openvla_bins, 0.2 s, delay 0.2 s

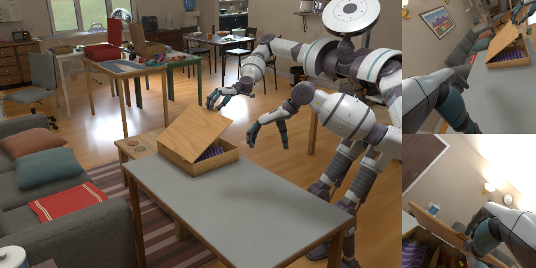R 65 -139 1966, -58 81 3, -64 -43 -64, 14, tips 21 41 153, 30 75 154, 6 75 155. L 271 38 1435, 2 92 38, 97 8 -25, 112, tips 21 8 153, 30 -124 155, 6 -124 154. Base. Camera 915, -3 -92 -40

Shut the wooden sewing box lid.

133 136 135 124 128 132 29 129 128 128 128 128 128 128 128 128 128 128 128 128 128 128 240 128 128 128 128 128 128 128 128 128 128 128 128
